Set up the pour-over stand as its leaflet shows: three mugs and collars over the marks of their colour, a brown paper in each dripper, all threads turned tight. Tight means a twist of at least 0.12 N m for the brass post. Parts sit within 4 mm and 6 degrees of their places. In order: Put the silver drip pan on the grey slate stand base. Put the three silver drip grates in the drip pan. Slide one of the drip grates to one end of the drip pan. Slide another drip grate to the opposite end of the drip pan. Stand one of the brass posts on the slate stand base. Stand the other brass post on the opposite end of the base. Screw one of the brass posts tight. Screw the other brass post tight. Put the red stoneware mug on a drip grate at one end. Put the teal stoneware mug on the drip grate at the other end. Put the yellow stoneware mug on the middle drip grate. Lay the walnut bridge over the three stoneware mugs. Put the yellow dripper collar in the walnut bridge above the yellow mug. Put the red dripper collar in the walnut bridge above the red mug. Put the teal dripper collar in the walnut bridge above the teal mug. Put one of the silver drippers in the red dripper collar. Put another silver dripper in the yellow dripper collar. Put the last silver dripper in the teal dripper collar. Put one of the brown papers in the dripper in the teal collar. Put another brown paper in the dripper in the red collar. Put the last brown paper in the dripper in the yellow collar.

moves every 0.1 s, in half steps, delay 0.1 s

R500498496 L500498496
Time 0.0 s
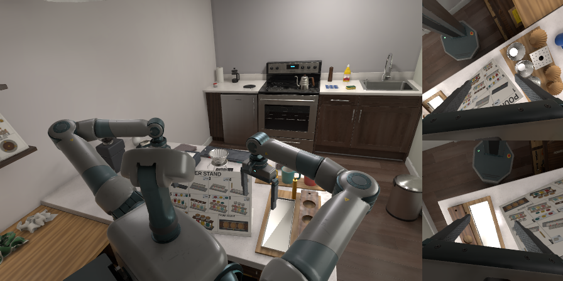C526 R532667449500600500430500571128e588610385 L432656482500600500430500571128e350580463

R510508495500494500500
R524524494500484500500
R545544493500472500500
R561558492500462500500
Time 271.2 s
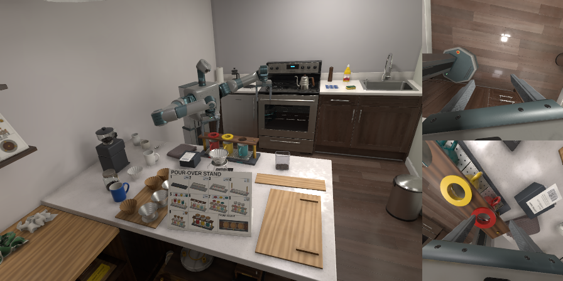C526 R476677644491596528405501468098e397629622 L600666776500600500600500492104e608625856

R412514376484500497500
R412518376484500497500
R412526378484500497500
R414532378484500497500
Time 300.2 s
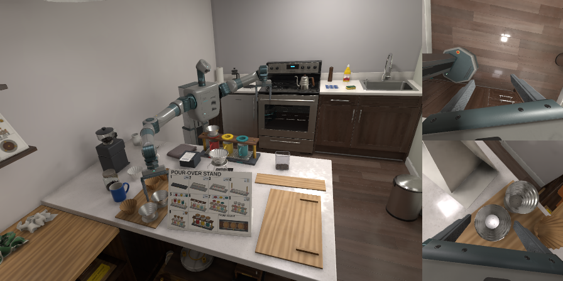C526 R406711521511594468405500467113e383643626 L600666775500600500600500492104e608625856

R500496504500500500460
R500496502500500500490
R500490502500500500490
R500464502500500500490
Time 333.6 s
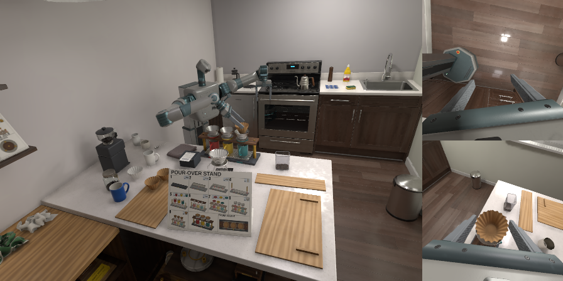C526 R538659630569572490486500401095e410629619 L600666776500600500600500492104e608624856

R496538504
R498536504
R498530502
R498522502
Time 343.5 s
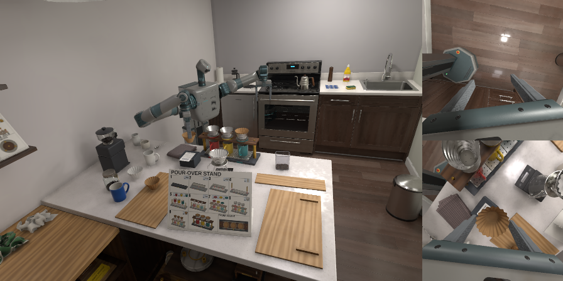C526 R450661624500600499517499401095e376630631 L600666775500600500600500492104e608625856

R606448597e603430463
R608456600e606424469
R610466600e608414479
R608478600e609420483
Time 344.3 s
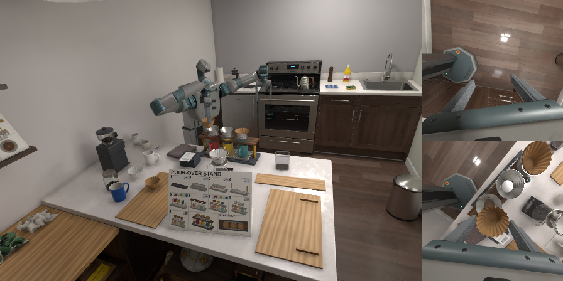C526 R484654653499600499517499402095e408609623 L601666776500600500600500492104e608625856

R511538513
R500528504
hold
hold
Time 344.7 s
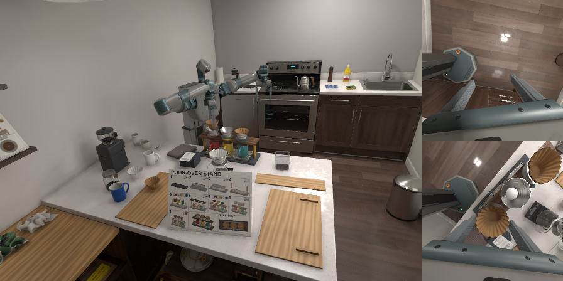C526 R486659655500600500517500402095e410611623 L600666776500600500600500492104e608625856

hold
hold
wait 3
R496500500
hold
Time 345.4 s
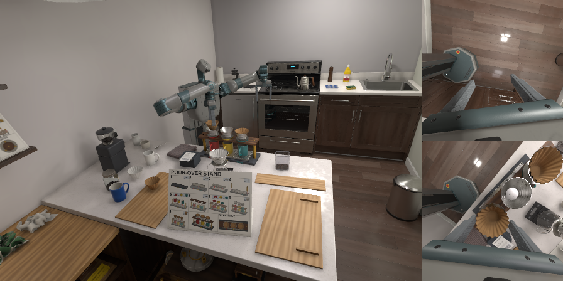C526 R486660655500600500517500401095e410611623 L600666776500600500600500492104e608625856

R496500500
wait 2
R496518502
R498536502
R498548502
R498548500
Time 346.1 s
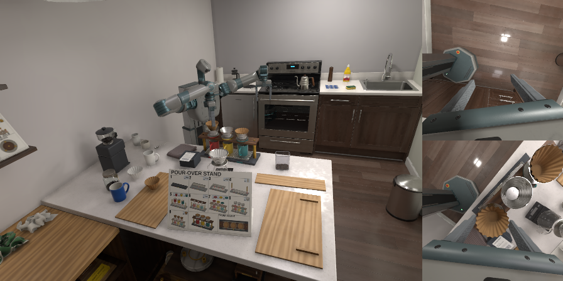C526 R485663655500600500517500402095e409614622 L600666776500600500600500492104e608625856

R498536502
R498524502
R498512502
hold
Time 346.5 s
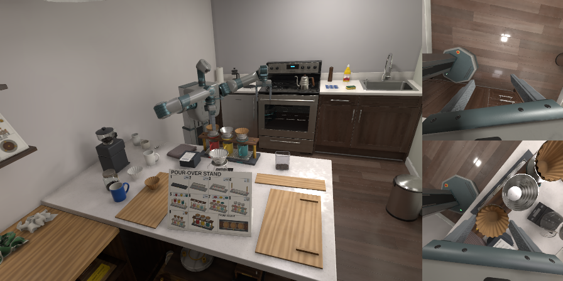C526 R486669655500600500517500402095e409616621 L600666776500600500600500492104e608625856

hold
hold
hold
R498498500500500500514
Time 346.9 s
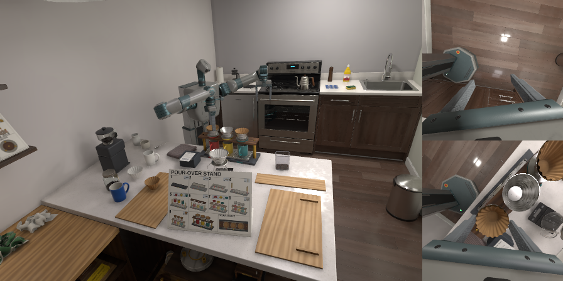C526 R486669655500600500517500402095e409617621 L600666776500600500600500492104e608625856

hold
hold
R496500502
R494484500
R490456495
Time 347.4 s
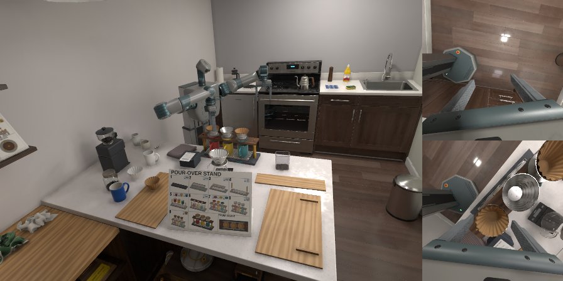C526 R485669655500600500517500402109e409617621 L600666776500600500600500492104e608625856

R472446476e467484510
R443460448e431506513
R415486422e396530519
R398508407e382548524
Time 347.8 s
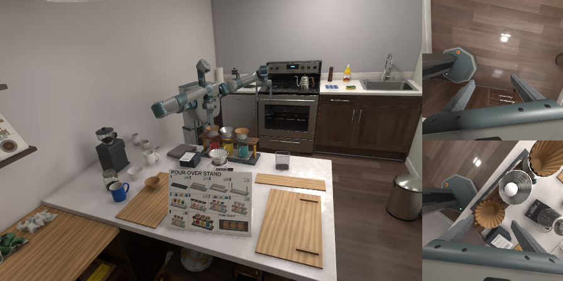C526 R479663649500600500517500402109e400616623 L601666776500600500600500492104e608625856

R392516400
R392520400
R392520400
R394522401
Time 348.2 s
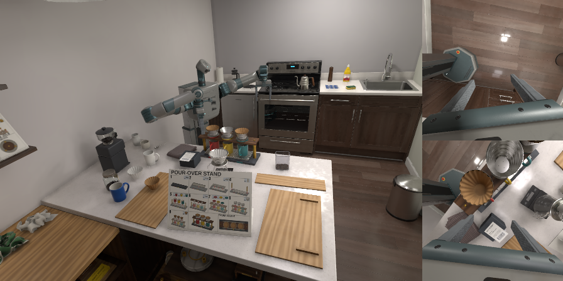C526 R463666633500600501517500402109e382625628 L600666775500600500600500492104e608625856

R392524400
R392528402
R392532402
R394536403
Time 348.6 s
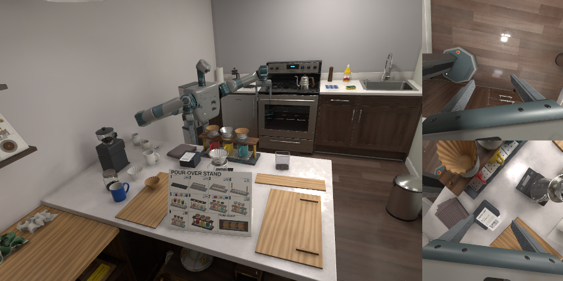C526 R444671615500600501517501402109e368633635 L600666775500600500600500492104e608625856

R396538403
R398542403
R398544403
R398548405
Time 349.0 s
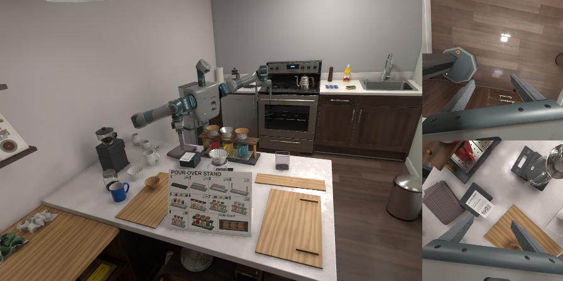C526 R430677602500600501517501402109e360637641 L600666775500600500600500492104e608625856

R398552405
R400554407
R402556407
R404558407
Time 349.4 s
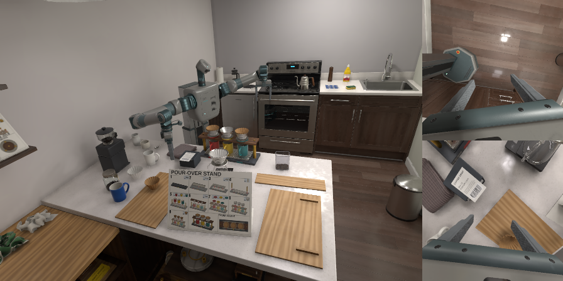C526 R412686585500600501517501402109e356639644 L600666775500600500600500492104e608625856

R404560407
R404560407
R404560409
R410558412
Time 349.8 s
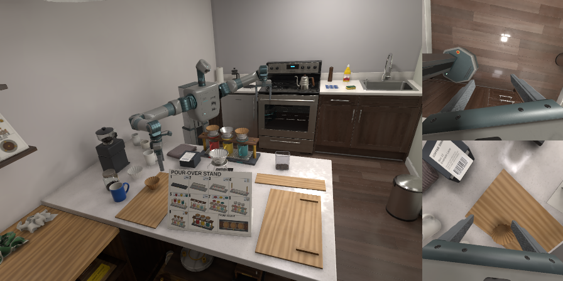C526 R399695572501600501517501402109e356640644 L600666775500600500600500492104e608625856

R421550422
R438540440
R459526459
R476514474
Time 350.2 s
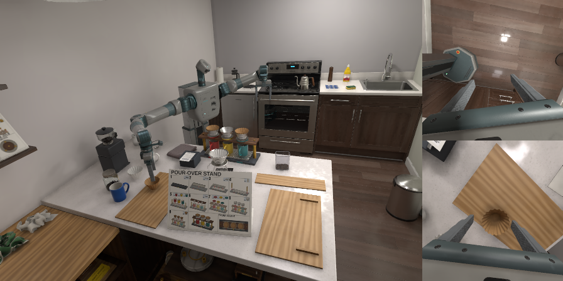C526 R388702562500600501517501402109e359641641 L600666775500600500600500492104e608625856

R487506487
R492502493
hold
R498500498
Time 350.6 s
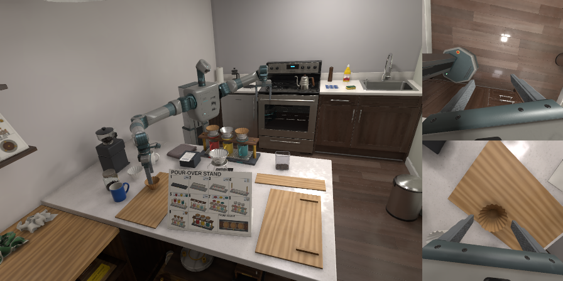C526 R386703560500600500517500402109e360641641 L600666775500600500600500492104e608625856

hold
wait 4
R500496504
R502496506
hold
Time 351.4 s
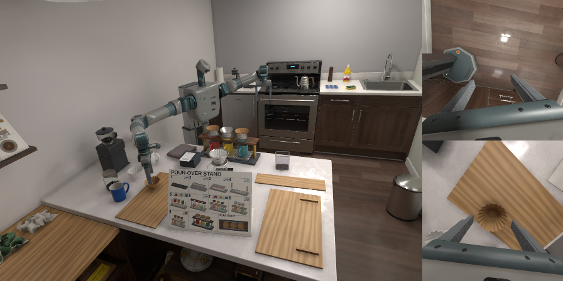C526 R386704559500600500517500402109e360641641 L600666775500600500600500492104e608625856

R502496504
hold
hold
R502512504
R502526506
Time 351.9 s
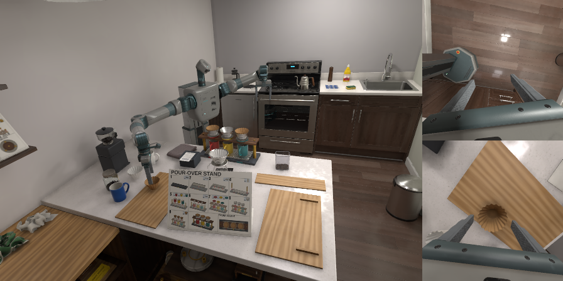C526 R386703560500600500517500402109e360641641 L600666775500600500600500492104e608625856

R502532506
R500528504
R500520502
R500512502
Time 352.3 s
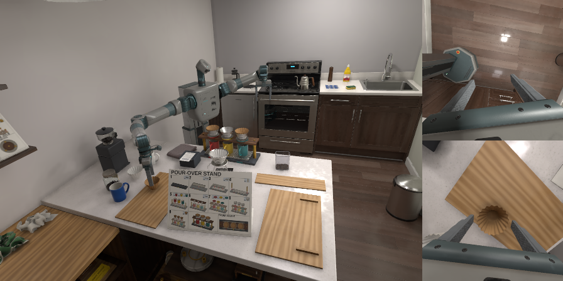C526 R387708560500600500517500402109e360641641 L600666775500600500600500492104e608625856

R500506502
hold
hold
hold
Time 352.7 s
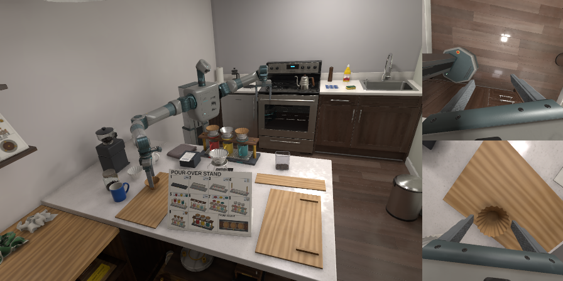C526 R386710560500600500517500402109e360642641 L600666775500600500600500492104e608625856

R500496502500500498497
R500496502500500500496
R500496502500500500497
hold
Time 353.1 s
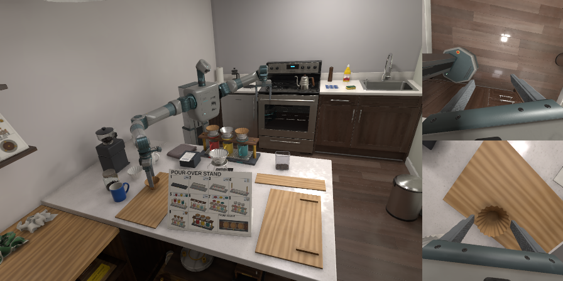C526 R386710560500600500517500402103e360642641 L600666775500600500600500492104e608625856

R500498504500500500497
hold
R500498504500500500497
hold
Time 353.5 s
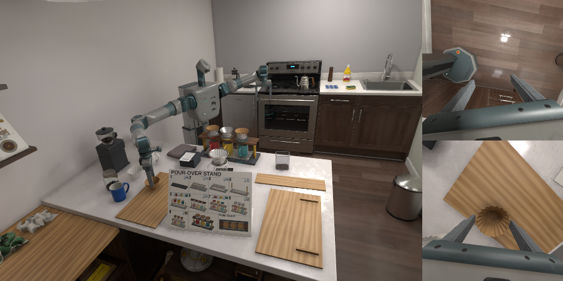C526 R386710560500600500517500402097e360642641 L600666775500600500600500492104e608625856

R500498502500500500497
hold
hold
hold
R500480502
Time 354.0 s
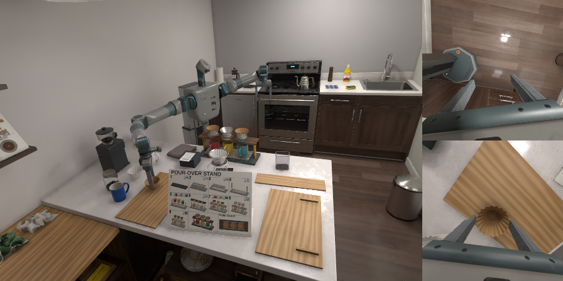C526 R386710560500600500517500402096e360642641 L600666775500600500600500492104e608625856

R500448502
R509416509
R529396522
R553396540
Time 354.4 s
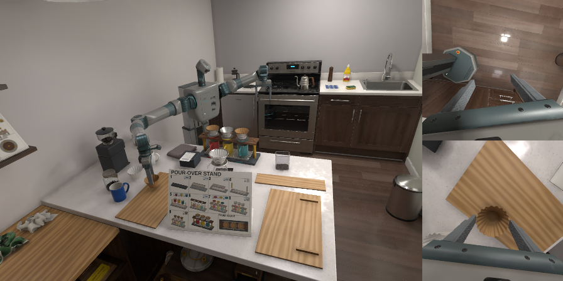C526 R387702560500600500517500402096e360640641 L600666775500600500600500492104e608625856

R580410558
R597426571
R609438578
R613440580
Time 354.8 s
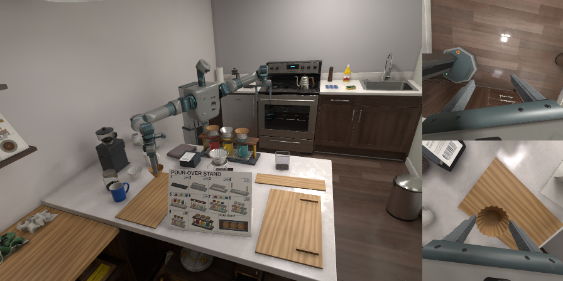C526 R399688568500600500517500401096e359639641 L600666775500600500600500492104e608625856

R617442580
R617442582
R617442582
R617442582e540484473
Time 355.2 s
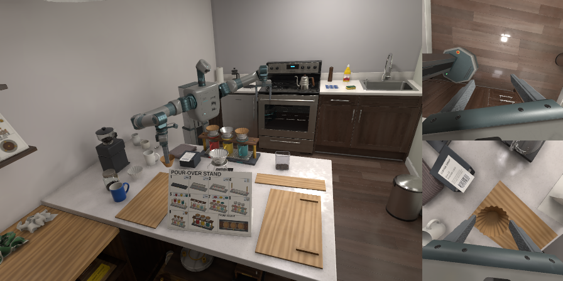C526 R417679580500600499517499401096e362638639 L600666775500600500600500492104e608625856

R617442582e546478469
R617444582
R617444582
R617446582
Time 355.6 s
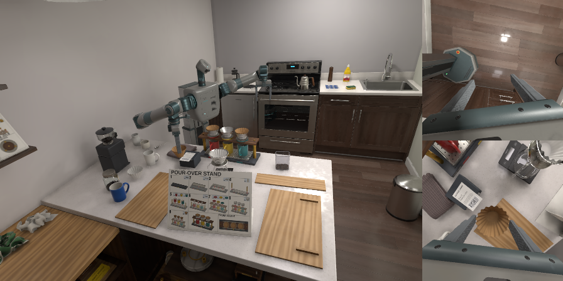C526 R436671593500600499517499401096e370635634 L600666775500600500600500492104e608625856

R617446582
R617448582e581464461
R617450582e585448466
R617452582e582430473
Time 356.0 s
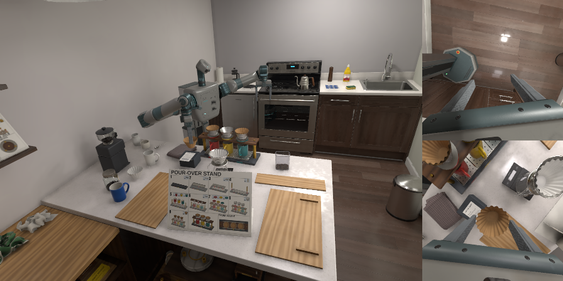C526 R456662607500600500517500401096e382629628 L600666775500600500600500492104e608625856

R617454582e584420480
R617456584e589418484
R619460584
R621466584
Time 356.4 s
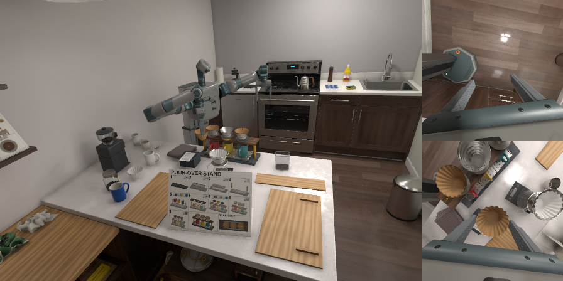C526 R473656618500600500517500402096e396617625 L600666776500600500600500492104e608625856

R621472584
R621480584e617454490
R621486584e621456496
R617498582e616464500
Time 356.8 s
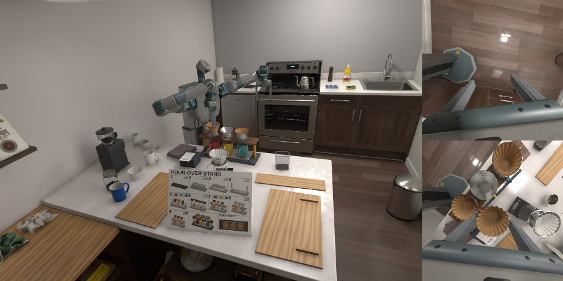C526 R492651630499600500517500401096e414609623 L601666775500600500600500492104e608625856

R607516575e610478501
R584532560
R550544537
R521542517
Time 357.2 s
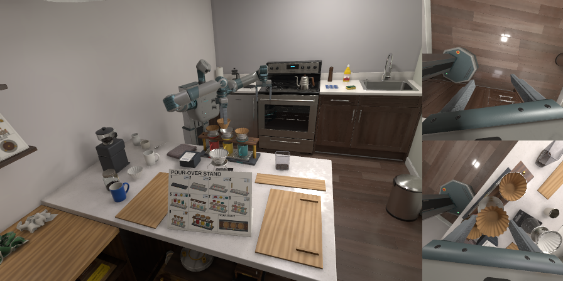C526 R509654642499600500517500402096e429606623 L601666776500600500600500492104e608625856

R504532506
R496520500
hold
R498502500500500498500
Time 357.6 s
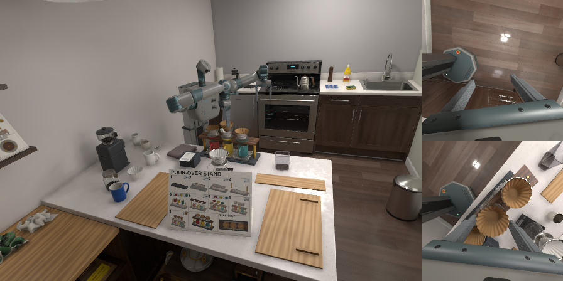C526 R511659643500600500517500402096e430608622 L600666776500600500600500492104e608625856

R498500502
hold
hold
hold
